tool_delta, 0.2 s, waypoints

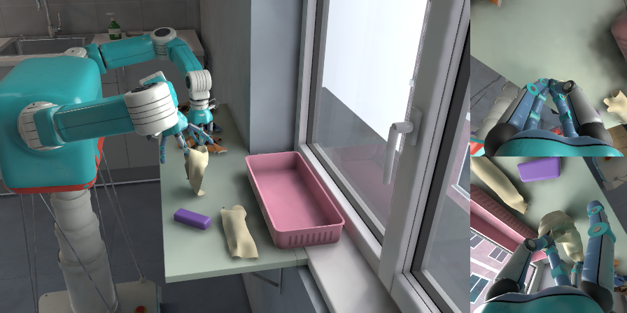R -148 577 1129, 33 94 5, -17 1 98, 0, tips 0 -6 125, 76 0 122, 0 2 126, -75 0 122. L -124 641 1325, -2 100 0, 98 2 17, 0, tips 0 6 123, 5 0 125, 0 -6 125, -9 0 125. Base. Camera 768, 0 47 88, 100 1 0

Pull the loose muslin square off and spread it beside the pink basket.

R498501497t500526481i500500500m500462470r500500500 L503499494499499500500t500477483i467500470m500535471r534500471 B500500500
